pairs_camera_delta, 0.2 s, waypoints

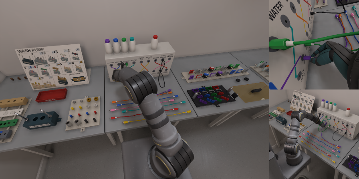R -53 -95 849, -30 -21 93, 87 34 35, 0, tips 10 35 103, 13 50 106, 6 37 54. Base. Head -10 51. Camera 675, 0 -63 -78

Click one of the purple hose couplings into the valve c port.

position x=-3 y=-10 z=+7 rotation rx=+0.3 ry=-0.2 rz=+0.0 grip=+1 thumb thumb_x=+3 thumb_y=+3 thumb_z=-1 index index_x=+1 index_y=-7 index_z=-3 middle middle_x=+0 middle_y=+0 middle_z=+1 | base forward=+0 left=+0 turn_left=+0.0
